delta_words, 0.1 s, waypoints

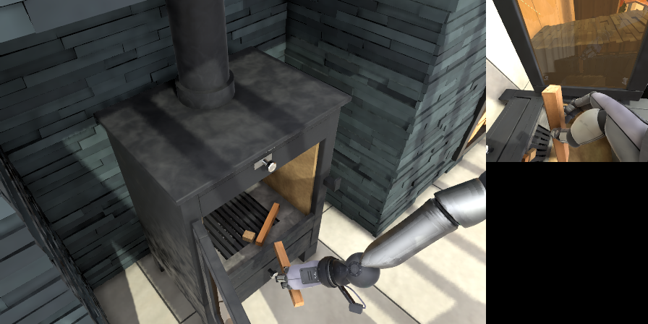R 81 824 460, -24 80 55, -96 -12 -25, 17, tips 13 22 105, 20 51 106, 6 52 105, -8 36 47. Camera 1252, -3 69 73, 100 4 0

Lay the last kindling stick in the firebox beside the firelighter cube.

R down 15 tipaway 0 close 15t503520495i498487495m500494498r500499501
